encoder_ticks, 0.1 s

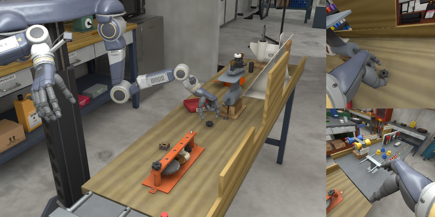R joints 60 91 -72 133 53 -102 122, 443 -220 325, 40 24 -88, 64 -77 8, 96, tips 15 -12 123, 21 106 124, 4 106 125, -13 107 122, -28 104 102. L joints 38 7 2 99 7 -66 21, 450 442 49, 28 -20 -94, -58 -81 0, 31, tips 15 -15 124, 15 -78 125, 6 -43 74, -10 -40 66, -21 -39 60. Torso joints 593. Base. Camera 1270 -583 735, -66 60 -44, 68 73 -2
2731,3085,1224,3557,2648,891,3432,96,15,-12,123,21,106,124,4,106,125,-13,107,122,-28,104,102,2476,2131,2067,3178,2126,1300,2292,31,15,-15,124,15,-78,125,6,-43,74,-10,-40,66,-21,-39,60,593,0,0,2048

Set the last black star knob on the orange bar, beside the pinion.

2731,3086,1224,3557,2648,891,3432,96,15,-12,123,21,106,124,4,106,125,-13,107,122,-28,104,102,2477,2129,2068,3172,2129,1308,2287,31,16,-15,124,15,-79,125,6,-44,73,-10,-40,66,-21,-39,60,593,0,0,2048
